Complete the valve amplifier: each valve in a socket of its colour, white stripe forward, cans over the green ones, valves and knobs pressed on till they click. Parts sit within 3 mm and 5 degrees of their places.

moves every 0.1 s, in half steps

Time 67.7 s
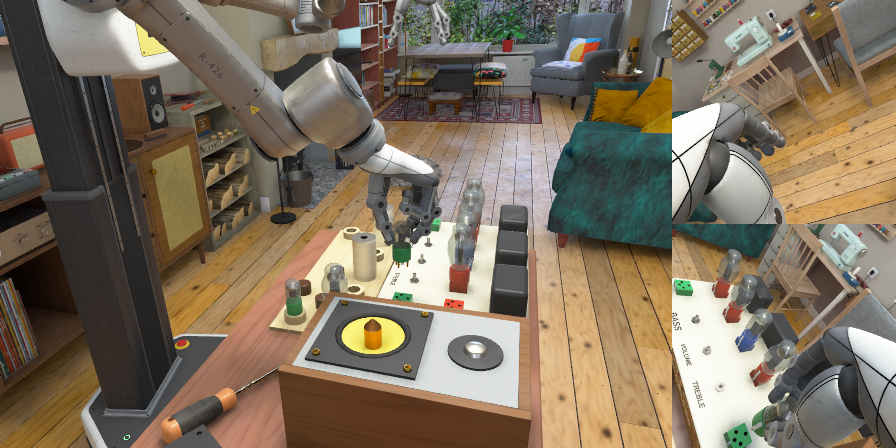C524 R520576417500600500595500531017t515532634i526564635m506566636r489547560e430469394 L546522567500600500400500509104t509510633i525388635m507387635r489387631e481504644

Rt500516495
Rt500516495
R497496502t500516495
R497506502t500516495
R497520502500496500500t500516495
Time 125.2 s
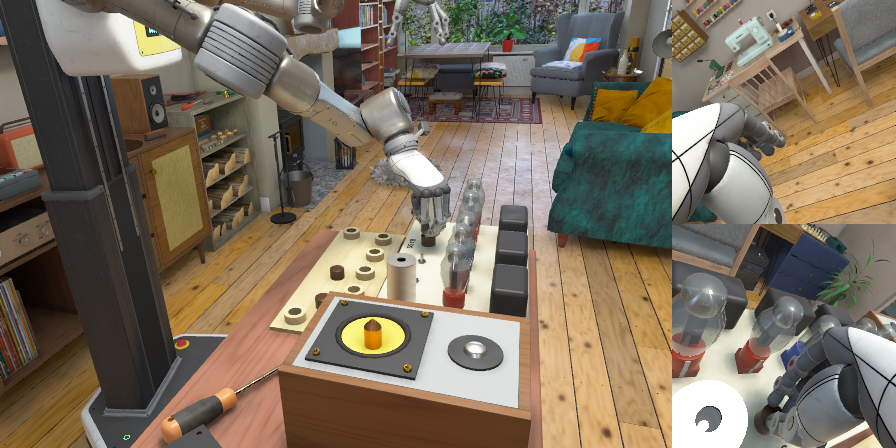C524 R538598468500600500550500413006t517539634i526563635m506560634r489543571e466513434 L546522568500600500400500509104t509510633i525388635m507387635r489387631e481504643

R487488499m501509504
R469478494t499495500i500505500m501512504
R442478489499502498500t499495500i500507501m500511501e481490465
R418486486500504500500t499493500i500510500m499507498e473494458
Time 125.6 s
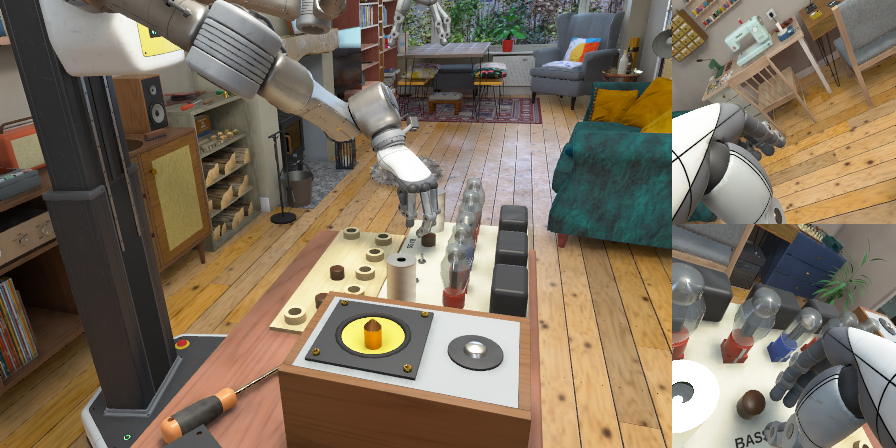C524 R532596467500600500549500413022t515532634i526568635m507573638r489543571e463512428 L546522568499600500400499509104t509510633i525388635m507387635r489387631e481504644

R405498482500506500500t499491500i500510500m499506498e465502456
R401506483500506500500t499492500i500508500m500505499e462506458
R403512482501506502500e460510462
R401518483499506503500e458514463
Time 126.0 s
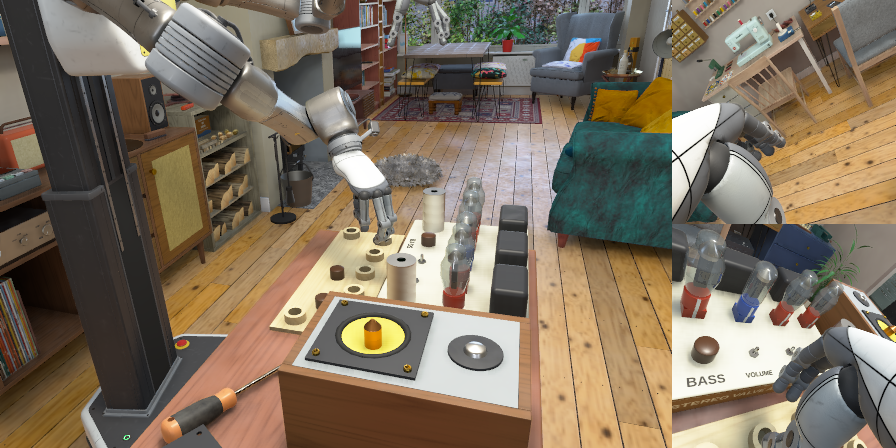C524 R509597463501600500545500411041t514523634i526579636m507580636r489543571e454512418 L546522568500600500400500509104t509510633i525388635m507387635r489387631e481504644

R408526483e462520473
R422538486498504501500e466526482
R444542492501504502500e475526493
R471536496e487522502
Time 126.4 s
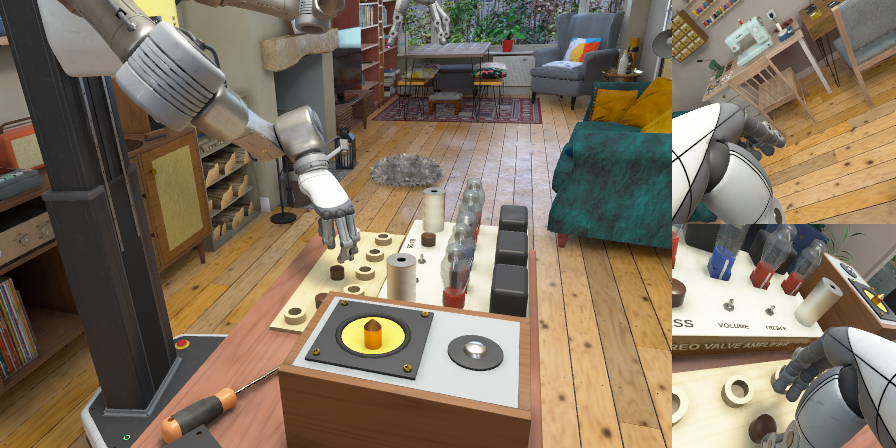C524 R495605461500600500543500410041t514522634i526579636m507580636r489543571e446517414 L546522568500600500400500509104t509510633i525388635m507387635r489387631e481504644

R489524498500502500500e496514505
R496510501
hold
hold
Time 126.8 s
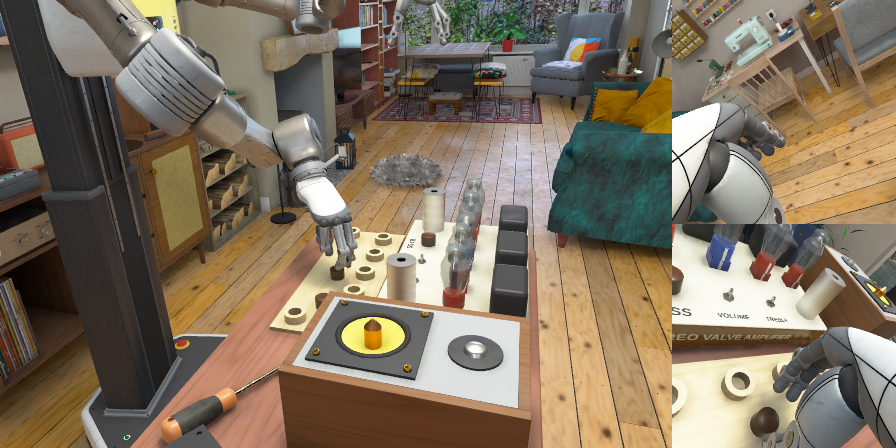C524 R494607461500600500542500409041t514522634i526579636m507580636r489543571e445519414 L546522568500600500400500509104t509510633i525388635m507387635r489387631e481504644

R497514499
R498530501t501503500i500498500m500497499
R497534502498500501500t501507500i500495500m500494499
R498526501t501506500i500494500
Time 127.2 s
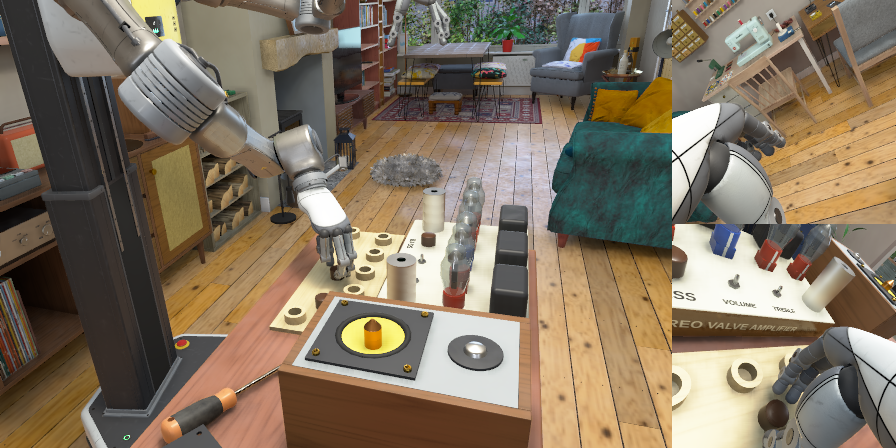C524 R494613461500600499542500409033t515527634i526576636m507575635r489543571e445522416 L546522568500600500400500509104t509510633i525388635m507387635r489387631e481504644

R498514501t501505500i500494500m500495500
Rt501504500i500494500m500496500
Rt501504500i500494500m500496500
R497498499t501504500i500494500m500495500
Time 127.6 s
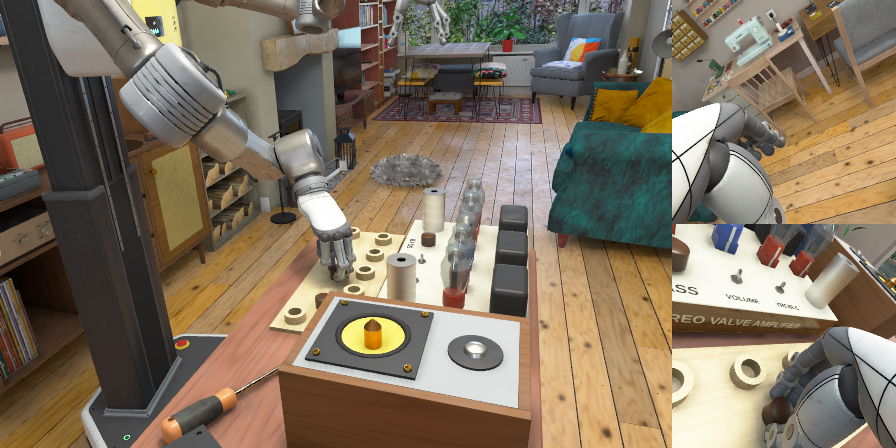C524 R494614461500600499542500409023t515531635i526569636m507570635r489543571e445523417 L546522568500600500400500509104t509510633i525388635m507387635r489387631e481504644

Rt500499500i500499500m500495500
Rt500505499i499497499m500499500
Rt501514496i499494498m500497498r500500498
Rt502522494i499490497m499493497r500500497
